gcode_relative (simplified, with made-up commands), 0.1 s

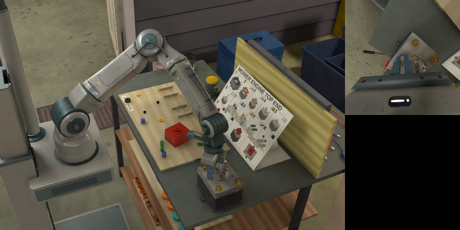R 485 -277 848, 0 0 -100, 73 69 0, 10. Base. Camera -26 -1170 1926, 29 72 -62, 93 -38 0

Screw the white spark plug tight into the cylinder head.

G91 G1 X0.0 Y0.0 Z0.0 A0.0 B0.0 C0.0 S25.1
